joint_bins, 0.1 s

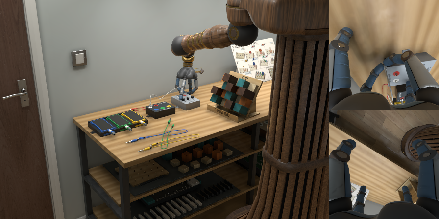R joints 100 83 -89 134 86 -96 -57, 411 -497 283, 0 0 -100, 0 100 0, 195, tips 0 -110 179, 109 0 179, 0 109 179, -109 0 179. L joints 18 72 -97 52 79 -82 87, 808 157 31, -12 10 -99, -64 -77 0, 3, tips 0 11 164, 117 0 177, 1 -12 163, -129 0 170. Torso joints 406. Base. Camera -1331 1165 938, 85 -34 -39, -38 -93 -1

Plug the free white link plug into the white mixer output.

128 128 128 128 128 128 128 255 128 128 128 128 128 128 128 128 128 128 128 128 127 128 128 127 128 128 128 0 128 128 128 128 128 128 128 128 128 128 128 128 128 128 128 128
